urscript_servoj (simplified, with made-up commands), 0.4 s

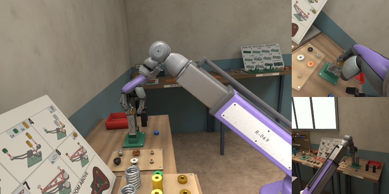R joints 34 131 129 10 -94 -13, 546 -276 960, 0 0 -100, 96 -29 0, 26, tips 15 29 122, 24 70 123, 6 71 124, -8 31 78, -18 32 70. Torso joints 263. Base. Camera 632 365 1181, -20 -94 -26, -97 23 -9
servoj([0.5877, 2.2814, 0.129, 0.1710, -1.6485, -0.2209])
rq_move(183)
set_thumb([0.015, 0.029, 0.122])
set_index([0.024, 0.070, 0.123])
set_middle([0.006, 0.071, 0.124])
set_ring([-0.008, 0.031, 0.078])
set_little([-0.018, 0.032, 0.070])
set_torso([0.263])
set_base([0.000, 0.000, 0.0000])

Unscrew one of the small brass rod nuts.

servoj([0.5873, 2.2649, 0.141, 0.1744, -1.6375, -0.2241])
rq_move(197)
set_index([0.024, 0.067, 0.123])
set_middle([0.007, 0.066, 0.123])
set_ring([-0.008, 0.031, 0.077])
set_base([0.000, 0.000, 0.0002])
